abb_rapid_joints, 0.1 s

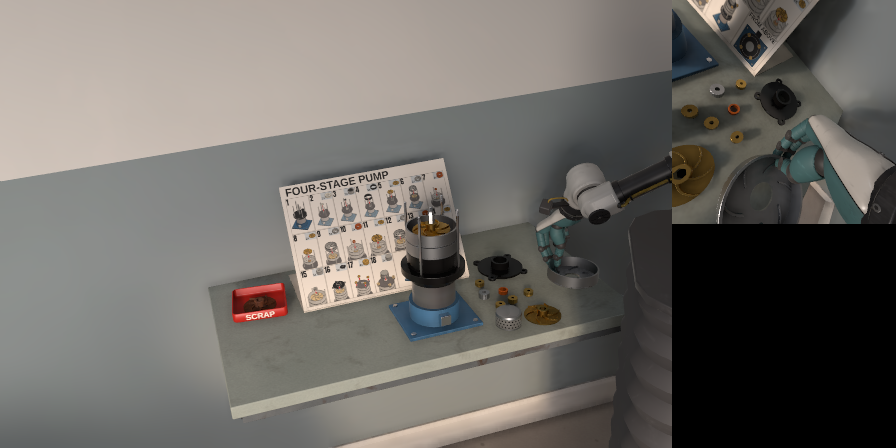R joints -32 53 94 24 -45 65, 255 -547 67, -14 14 -98, 70 -69 -19, 0, tips 14 41 124, 24 50 124, 6 52 125, -10 43 56, -22 41 51. Torso joints 446. Base. Camera 247 947 880, 31 -85 -43, -95 -30 -9
MoveAbsJ [-32.3,53.1,93.5,24.1,-45.1,64.5], vmax, fine, tool0;
g_MoveTo 0.0;
Set_thumb [13.7,41.1,123.6];
Set_index [24.2,50.4,124.2];
Set_middle [6.4,52.1,125.2];
Set_ring [-10.1,43.2,55.7];
Set_little [-21.8,41.4,51.1];
Set_torso [446.4];
Set_base [0.0,0.0,0.0];

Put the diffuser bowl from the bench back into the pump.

MoveAbsJ [-33.7,61.6,101.9,28.0,-51.1,71.4], vmax, fine, tool0;
Set_thumb [23.4,85.2,94.6];
Set_index [17.8,31.6,114.0];
Set_middle [3.4,27.1,108.2];
Set_ring [-10.2,43.6,55.5];
Set_little [-21.3,41.4,51.0];
Set_base [-0.1,-0.1,0.0];
